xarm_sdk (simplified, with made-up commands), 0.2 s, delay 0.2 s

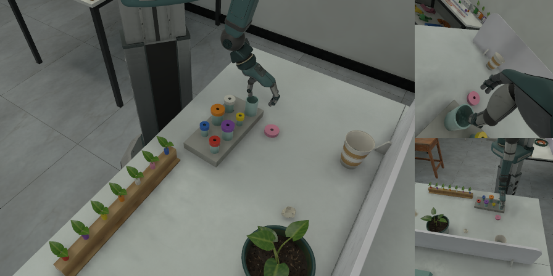R 329 294 126, 0 0 -100, 71 71 0, 63, tips 15 8 124, 24 86 125, 6 86 125. Base. Camera 1124 -114 938, -62 17 -76, 26 97 0
arm.set_servo_cartesian([329.4, 293.6, 126.1, 179.9, -0.2, 134.9])
arm.set_gripper_position(558)
arm.move_thumb(15.0, 7.9, 124.4)
arm.move_index(24.1, 85.8, 125.5)
arm.move_middle(6.3, 86.1, 125.0)
base.move(0.0, 0.0, 0.0)

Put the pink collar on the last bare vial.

arm.set_servo_cartesian([384.0, 323.3, 89.5, 180.0, -0.2, 132.7])
arm.set_gripper_position(581)
arm.move_thumb(15.1, 6.3, 124.3)
arm.move_index(24.1, 86.9, 125.4)
arm.move_middle(6.2, 87.3, 124.9)
